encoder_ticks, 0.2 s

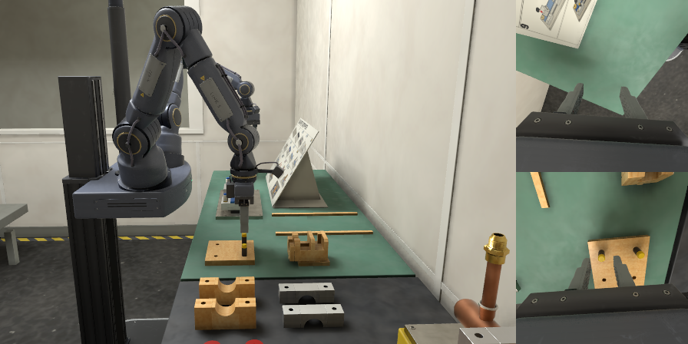R joints 11 26 -21 115 -17 31 -15, 364 -376 68, 0 -1 -100, -1 -100 1, 37. L joints 72 24 61 108 -47 63 -59, 382 387 162, 1 0 -100, -93 -38 0, 60. Torso joints 582. Base. Camera 358 -1364 449, 4 97 -24, 100 -4 0
2170,2347,1810,3359,1856,2404,1881,37,2862,2327,2738,3276,1517,2762,1380,60,582,0,0,2048

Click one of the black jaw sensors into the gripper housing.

2190,2394,1814,3359,1859,2353,1879,37,2863,2326,2738,3276,1517,2762,1379,60,582,0,0,2048
